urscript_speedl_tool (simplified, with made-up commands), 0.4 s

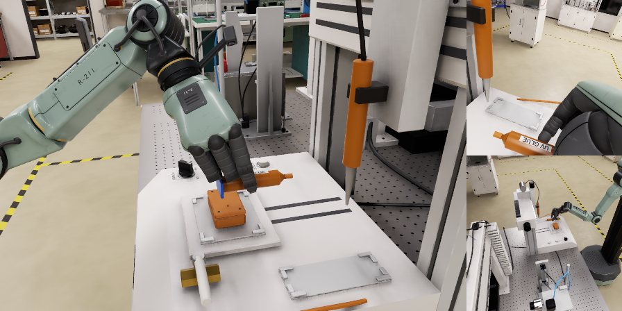R 10 266 486, 38 92 8, 19 1 -98, 9, tips 20 37 148, 21 75 150, 8 54 76, -13 51 67. Camera 472, -1 43 90, 100 3 0

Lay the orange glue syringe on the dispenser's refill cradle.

speedl(in_tool([0.025, 0.191, 0.051, -0.02, -0.01, 0.04]), a=5)
rq_move(255)
set_thumb([0.000, 0.000, 0.000])
set_index([0.000, 0.000, 0.000])
set_middle([0.000, 0.000, 0.000])
set_ring([0.000, 0.000, 0.000])
